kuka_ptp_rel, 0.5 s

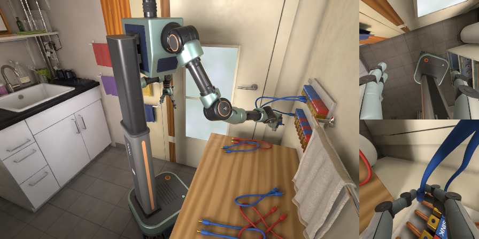R joints 7 30 68 61 -26 -50, 623 -451 932, 82 7 -56, 53 26 81, 8, tips 0 -11 144, 12 12 146, -12 16 146. L joints -27 6 122 5 -95 107, 273 255 893, 0 0 -100, 25 -97 0, 126, tips 0 75 145, 12 -74 147, -12 -74 147. Torso joints 880. Base. Camera -400 -880 1523, 49 71 -51, 82 -58 -2

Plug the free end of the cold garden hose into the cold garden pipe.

R: PTP_REL {A1 5.07, A2 -1.32, A3 -3.38, A4 0.14, A5 3.14, A6 -8.37}
R: GRIP(0.0)
L: PTP_REL {A1 -0.11, A2 0.11, A3 0.08, A4 0.11, A5 0.07, A6 0.07}
